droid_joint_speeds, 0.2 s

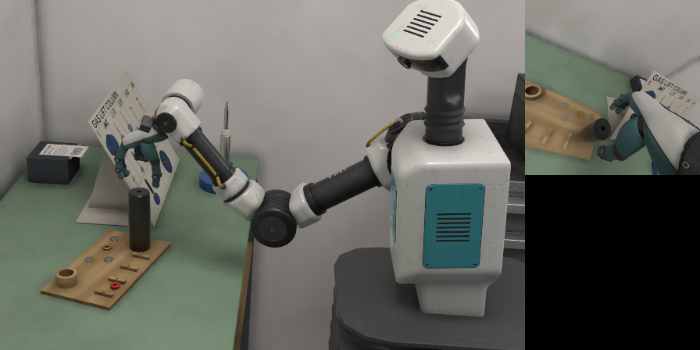R joints 53 6 92 -10 -105 17, 607 -313 985, 0 0 -100, 90 -44 0, 72, tips 15 3 124, 23 90 125, 6 91 125, -10 40 66, -21 39 59. Torso joints 271. Base. Camera 282 1217 1692, 3 -91 -41, -100 -6 5

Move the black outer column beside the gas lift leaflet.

[-0.14, 0.02, -0.01, 0.03, 0.14, 0.04, 0.28, 0.000, 0.015, 0.000, 0.000, -0.015, 0.000, 0.000, -0.010, 0.000, 0.000, 0.000, 0.000, 0.000, 0.000, 0.000, 0.000, 0.000, 0.000, 0.00]
